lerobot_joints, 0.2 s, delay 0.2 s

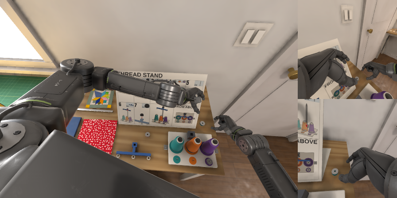R joints 9 39 -33 97 36 -34 46, 504 -165 73, 9 53 -84, 99 -9 5, 26, tips 13 13 104, 12 66 106, 6 37 63, -8 34 56, -18 33 50. L joints 63 34 -89 117 21 -54 112, 470 -50 229, 0 -62 -78, -100 0 0, 55, tips 12 -5 105, 20 -73 105, 6 -73 105, -8 -34 56, -18 -33 50. Torso joints 849. Base. Head 23 56. Camera 119 27 707, 51 22 -83, 39 -92 0
{"right_j1.pos": 8.6, "right_j2.pos": 38.6, "right_j3.pos": -32.8, "right_j4.pos": 97.4, "right_j5.pos": 35.5, "right_j6.pos": -33.5, "right_j7.pos": 46.4, "right_grip.pos": 32, "right_thumb_x.pos": 12.9, "right_thumb_y.pos": 13.0, "right_thumb_z.pos": 104.5, "right_index_x.pos": 12.3, "right_index_y.pos": 66.3, "right_index_z.pos": 105.6, "right_middle_x.pos": 5.5, "right_middle_y.pos": 36.9, "right_middle_z.pos": 62.6, "right_ring_x.pos": -8.5, "right_ring_y.pos": 34.1, "right_ring_z.pos": 55.8, "right_little_x.pos": -17.9, "right_little_y.pos": 32.9, "right_little_z.pos": 50.2, "left_j1.pos": 62.9, "left_j2.pos": 33.5, "left_j3.pos": -89.1, "left_j4.pos": 116.8, "left_j5.pos": 21.2, "left_j6.pos": -54.1, "left_j7.pos": 112.2, "left_grip.pos": 68, "left_thumb_x.pos": 12.5, "left_thumb_y.pos": -5.3, "left_thumb_z.pos": 104.6, "left_index_x.pos": 20.1, "left_index_y.pos": -73.1, "left_index_z.pos": 105.2, "left_middle_x.pos": 5.5, "left_middle_y.pos": -73.0, "left_middle_z.pos": 104.9, "left_ring_x.pos": -8.0, "left_ring_y.pos": -33.8, "left_ring_z.pos": 55.7, "left_little_x.pos": -17.9, "left_little_y.pos": -32.6, "left_little_z.pos": 49.9, "t1.pos": 848.5, "forward.pos": 0.0, "left.pos": 0.0, "turn_left.pos": 0.0, "pan.pos": 22.9, "tilt.pos": 55.9}

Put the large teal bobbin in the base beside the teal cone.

{"right_j1.pos": 14.6, "right_j2.pos": 34.7, "right_j3.pos": -39.2, "right_j4.pos": 86.4, "right_j5.pos": 44.2, "right_j6.pos": -29.2, "right_j7.pos": 39.6, "right_grip.pos": 33, "right_thumb_x.pos": 12.8, "right_thumb_y.pos": 13.0, "right_thumb_z.pos": 104.5, "right_index_x.pos": 12.4, "right_index_y.pos": 66.5, "right_index_z.pos": 105.6, "right_middle_x.pos": 5.5, "right_middle_y.pos": 36.9, "right_middle_z.pos": 62.7, "right_ring_x.pos": -8.6, "right_ring_y.pos": 34.2, "right_ring_z.pos": 55.6, "right_little_x.pos": -17.8, "right_little_y.pos": 33.4, "right_little_z.pos": 49.7, "left_j1.pos": 62.9, "left_j2.pos": 33.6, "left_j3.pos": -89.1, "left_j4.pos": 116.9, "left_j5.pos": 21.2, "left_j6.pos": -54.1, "left_j7.pos": 112.2, "left_grip.pos": 68, "left_thumb_x.pos": 12.5, "left_thumb_y.pos": -5.6, "left_thumb_z.pos": 104.6, "left_index_x.pos": 20.0, "left_index_y.pos": -73.3, "left_index_z.pos": 105.2, "left_middle_x.pos": 5.6, "left_middle_y.pos": -73.2, "left_middle_z.pos": 104.9, "left_ring_x.pos": -8.0, "left_ring_y.pos": -33.9, "left_ring_z.pos": 55.8, "left_little_x.pos": -17.5, "left_little_y.pos": -32.6, "left_little_z.pos": 49.1, "t1.pos": 848.6, "forward.pos": 0.0, "left.pos": 0.1, "turn_left.pos": 0.0, "pan.pos": 22.8, "tilt.pos": 55.9}
